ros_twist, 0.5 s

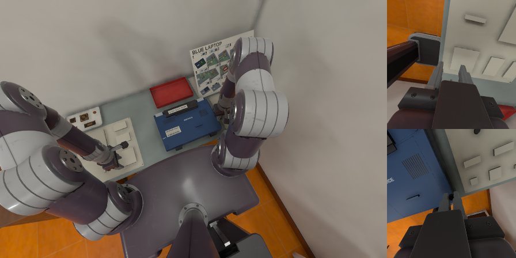R 309 -322 99, 1 0 -100, -19 -98 0, 12. L 284 250 102, -1 0 -100, 100 0 -1, 40. Base. Camera -4 -24 862, 37 -16 -91, -40 -92 0

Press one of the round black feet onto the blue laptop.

right_twist: {linear: {x: -0.048, y: 0.040, z: -0.017}, angular: {x: 0.00, y: 0.01, z: 0.32}}
right_gripper: {position: 0.007}
left_twist: {linear: {x: 0.000, y: 0.001, z: 0.000}, angular: {x: 0.00, y: 0.00, z: 0.00}}
left_gripper: {position: 0.040}
cmd_vel: {linear: {x: 0.000, y: 0.000}, angular: {z: 0.000}}
